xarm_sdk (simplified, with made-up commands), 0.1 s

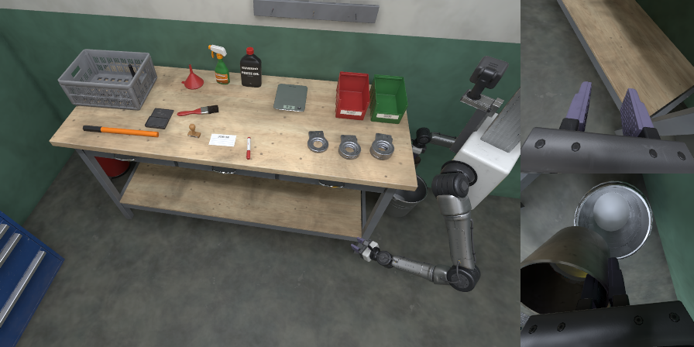R 285 -291 554, 0 0 -100, 25 -97 0, 7. L 221 406 497, 90 -8 -43, -3 -99 13, 40. Base. Camera 82 1244 2053, 43 -43 -80, -73 -68 -2
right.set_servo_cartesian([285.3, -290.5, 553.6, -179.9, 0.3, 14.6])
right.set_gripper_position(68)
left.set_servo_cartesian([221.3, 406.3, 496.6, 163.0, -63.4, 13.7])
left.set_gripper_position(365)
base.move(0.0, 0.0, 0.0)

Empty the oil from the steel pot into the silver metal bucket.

right.set_servo_cartesian([285.2, -290.9, 552.3, -179.7, 0.2, 14.6])
right.set_gripper_position(0)
left.set_servo_cartesian([222.0, 406.6, 494.2, 162.9, -63.4, 13.7])
base.move(0.1, 0.1, 0.0)
